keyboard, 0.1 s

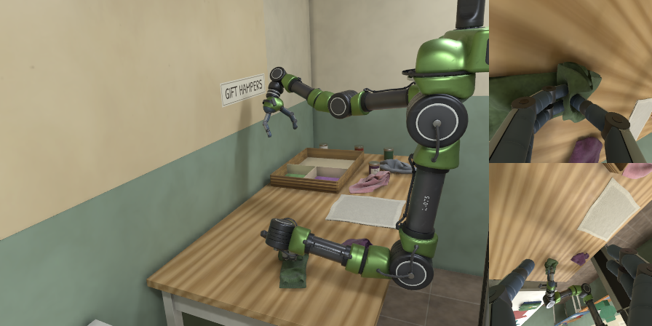R 133 367 1646, 25 88 -40, 97 -21 16, 100, tips 0 -59 146, 12 57 147, -12 58 147. L 102 680 1159, 13 86 49, 22 -50 84, 1, tips 0 7 145, 12 -10 148, -12 -12 146. Base. Camera 1500, -2 29 96, 100 8 0

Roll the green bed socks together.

L> a1 k3 j1 x1
